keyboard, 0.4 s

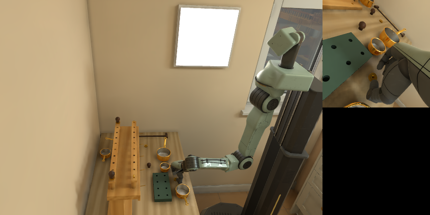R 155 1132 1055, 0 100 0, -35 0 94, 20, tips 23 29 129, 23 84 130, 8 52 90, -13 49 80. Base. Camera 1147, 3 51 86, 100 -5 0

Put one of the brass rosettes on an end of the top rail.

> f17 x9 thumb -1 5 0 index 0 -8 0
